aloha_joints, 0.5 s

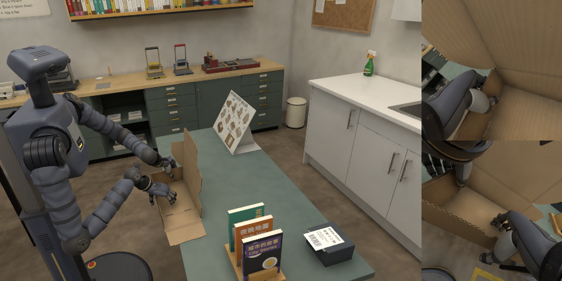R joints -1 14 -39 119 -9 -79 44, 397 -49 818, -2 12 -99, 100 0 -2, 76, tips 15 1 124, 21 91 126, 4 94 123, -12 86 122, -28 88 109. L joints 37 22 -71 104 4 -109 117, 476 104 834, 13 -5 -99, -62 -79 -4, 2, tips 22 -42 121, 20 -65 124, 5 -53 123, -13 -57 122, -27 -59 110. Torso joints 749. Base. Camera 390 -1094 1664, 22 86 -47, 96 -27 -6
[0.650, 0.380, -1.239, 1.817, 0.065, -1.909, 2.037, 0.02, 0.022, -0.042, 0.121, 0.020, -0.065, 0.124, 0.005, -0.053, 0.123, -0.013, -0.057, 0.122, -0.027, -0.059, 0.110, -0.010, 0.239, -0.681, 2.082, -0.152, -1.385, 0.776, 0.79, 0.015, 0.001, 0.124, 0.021, 0.091, 0.126, 0.004, 0.094, 0.123, -0.012, 0.086, 0.122, -0.028, 0.088, 0.109, 0.749, 0.000, 0.000, 0.000]

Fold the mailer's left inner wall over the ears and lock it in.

[0.652, 0.379, -1.263, 1.769, 0.077, -1.864, 2.052, 0.00, 0.017, -0.054, 0.117, 0.021, -0.057, 0.122, 0.005, -0.050, 0.122, -0.013, -0.057, 0.122, -0.028, -0.059, 0.110, -0.005, 0.236, -0.674, 2.051, -0.124, -1.390, 0.772, 0.77, 0.015, 0.002, 0.124, 0.021, 0.091, 0.126, 0.004, 0.090, 0.125, -0.013, 0.086, 0.122, -0.028, 0.088, 0.109, 0.748, 0.000, 0.000, 0.000]
